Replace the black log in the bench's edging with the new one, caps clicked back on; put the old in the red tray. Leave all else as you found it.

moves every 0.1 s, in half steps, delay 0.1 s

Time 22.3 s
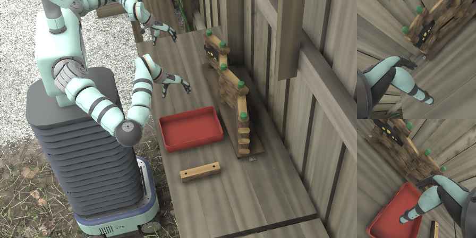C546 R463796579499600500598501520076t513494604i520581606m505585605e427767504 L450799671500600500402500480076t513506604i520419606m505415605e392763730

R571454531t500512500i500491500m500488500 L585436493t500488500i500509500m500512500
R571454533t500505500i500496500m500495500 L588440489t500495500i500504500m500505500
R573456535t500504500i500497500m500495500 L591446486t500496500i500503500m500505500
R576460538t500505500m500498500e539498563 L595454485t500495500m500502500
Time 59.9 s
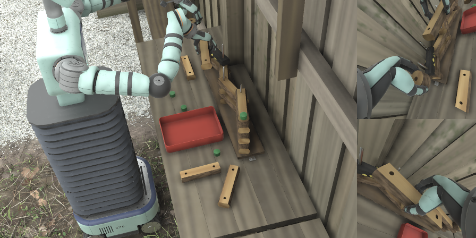C546 R488784619501600500600499505038t513511605i520561605m505561605e446766548 L479786678501600500408501540032t513487604i520442605m506442605e397766726

R462594496500486502500 L523582556500500502500t502478495i498511497m499511496
R475598497498488502500 L536582551t502475494i498513496m499512495
R484596500500488502500 L539582547t502472493i498514496m499513495
R487594499500490502500 L536584541t502470491i498516495m499514494
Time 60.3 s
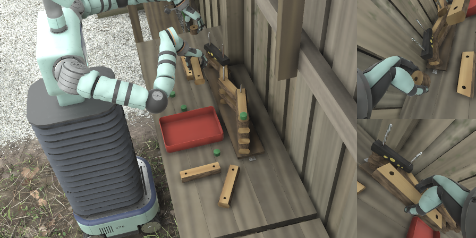C546 R481805618500600500599500515038t513511605i520561605m505561605e441779543 L484805691500600499408500540032t513487604i520442605m505442605e395774724

R489590498500492500500 L530584534
R492584500 L519584522
R496578499 L508580510
R498564498 L502568502
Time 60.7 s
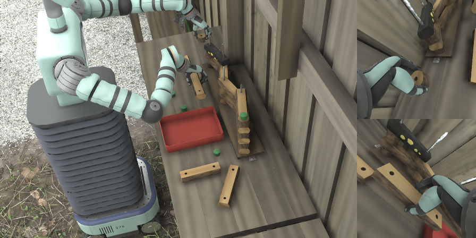C546 R480826619500600500598500520038t513511605i520561605m505561605e436788542 L490824697499600499408500540032t513487604i520442605m504442605e397782718

R498548498 L500556498
R498534498 L498540498t501473493i499514496m501513496
R498522498 L496524499t501479496i499512497m501510497
R497510497 L497510497
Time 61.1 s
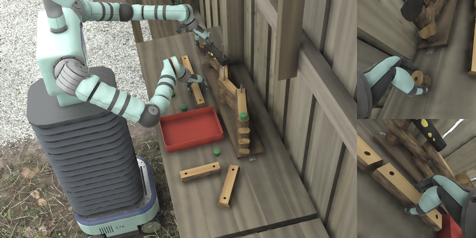C546 R480836619500600500598500520038t513511605i520561605m505561605e434792542 L490836698500600500408500540032t513487604i520442606m505442605e397786714

hold
Lt501477495i498511497
hold
hold
hold
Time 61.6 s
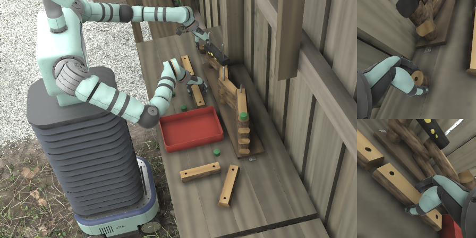C546 R480837618500600500598500520038t513511605i520561605m505561605e433792542 L490837697500600500408500540033t513488605i520443606m506442605e397786714

R500498500
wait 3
Rt501516498i500492499m500493498
Rt499500500i500499500m500499500
Rt500499500i500501500m500501500
R500496498t500499500i499502500m500502500
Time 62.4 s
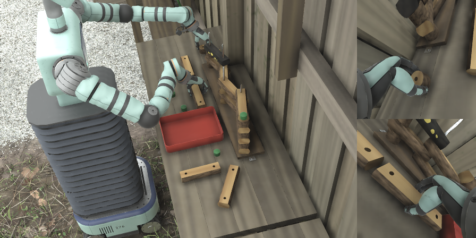C546 R480837619500600500598500519041t512508605i520562606m506562605e434792542 L490837697500600500408500540032t513488605i520443606m506442605e397786714

Rt500499500i500502500m500502500
Rt500498500i500503500m500503500
Rt500494500i500509500m500509500
R498492500t500491500i500514500m500514500
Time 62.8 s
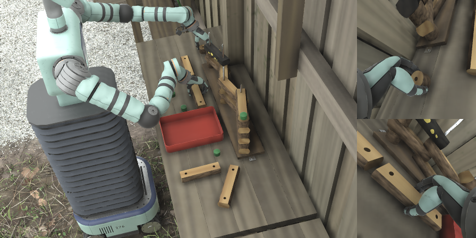C546 R480837619500600500598500519045t512507605i520565606m506565605e434792542 L490837697500600500408500540033t513488605i520443606m506442605e397786714

R498472498t500493500i500512500m500512500
R498448498t500497500e516480497
R498426502e521470502
R499412506e522466507
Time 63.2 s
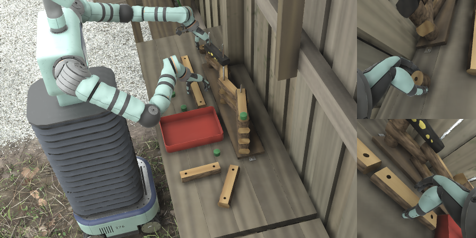C546 R480830619500600500598500519066t512499605i520578606m506578605e436788542 L490837697500600500408500540032t513488604i520443606m506442605e397786714

R501402514500494500500e525460513
R500400520500488500500e529454518
R501398524500488500500
R502398528500488500500
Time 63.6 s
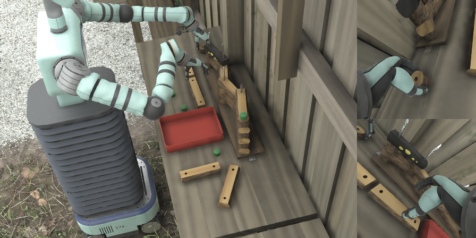C546 R481809622500600500597500525066t512500605i520578606m506578605e442778545 L490837697500600500408500540032t513488604i520443606m506442605e397786714

R507402533500486500500
R517406539500486500500
R529416549500486500500
R543430556500486500500
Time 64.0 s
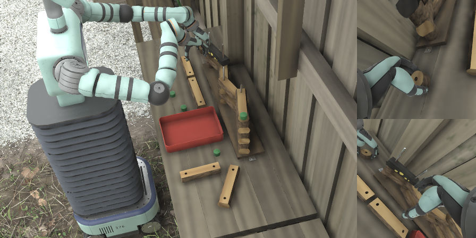C546 R484788631500600500594500535066t512500605i520578606m506578605e447766555 L490837697500600500408500540033t513488604i520443606m506442605e397786714

R555448562502486500500
R563464564502486498500
R567480561502486498500
R564494557502488498500
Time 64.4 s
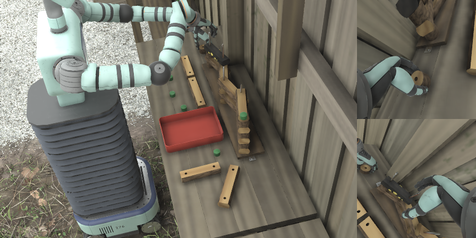C546 R497778645499600499589501545066t512500605i520578606m506578605e447756572 L491837698500600500408500540032t513488604i520443606m506442605e397786714

R544520539
R522544518501498496500
R509558502 Lt503477495i499510497m499511496
R502562498
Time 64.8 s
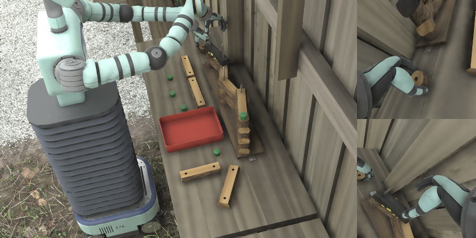C546 R505785653500600499587501549066t512500605i520578606m506578605e444756580 L490837698500600500408500540032t513488604i520443606m506442605e397786714

R499554496
R497542497
R495524497
R495506497500500500500
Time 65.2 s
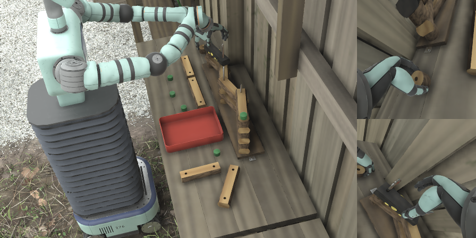C546 R505796653500600500587500549066t512500605i520578606m506578605e443762580 L491837698500600500408500540032t514488605i520442605m505443605e397786714

R497498497 L498496498
hold
Lt500477495
hold
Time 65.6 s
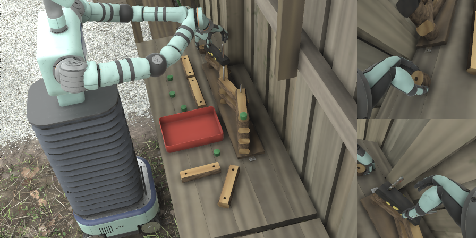C546 R505796653500600500587500549066t512500605i520578606m506578605e443762580 L490837698500600500408500540032t514488605i520442605m505443605e397786714

hold
hold
hold
R495496495
hold
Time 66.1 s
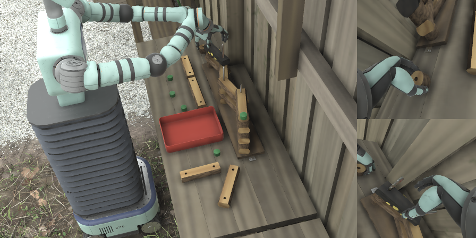C546 R505796653500600500587500549066t512500605i520578606m506578605e443762580 L491837698500600500408500540032t513488605i520442605m505442605e397786714

hold
hold
R497516497t501503500i500497500m500495500
R497536497
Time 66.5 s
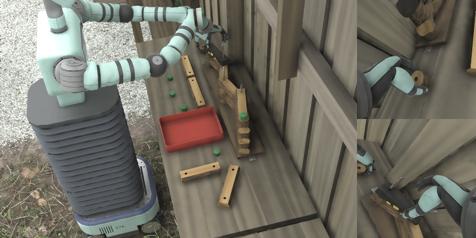C546 R505798652500600500587500549065t512500605i520578606m506577605e443763579 L490837698500600500408500540032t513488604i520442605m505442605e397786714

R497544497t500503500i500497500m500495500
R497546497t500503500i500497500m500495500
R497542497t500503500i500497500m500495500
R499532496t500503500i500497500m500495500
